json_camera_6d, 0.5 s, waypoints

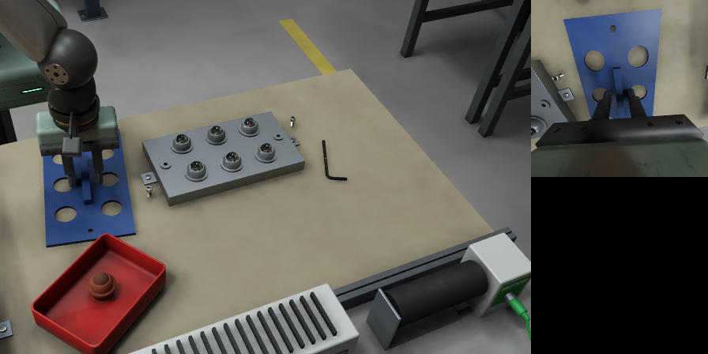R -284 -1 989, -10 69 71, -96 12 -25, 29. Camera 751, 9 -69 -71
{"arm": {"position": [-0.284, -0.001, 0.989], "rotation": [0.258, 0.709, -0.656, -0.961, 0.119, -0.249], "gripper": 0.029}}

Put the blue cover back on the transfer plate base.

{"arm": {"position": [-0.283, -0.009, 0.981], "rotation": [0.257, 0.708, -0.658, -0.962, 0.123, -0.243], "gripper": 0.000}}
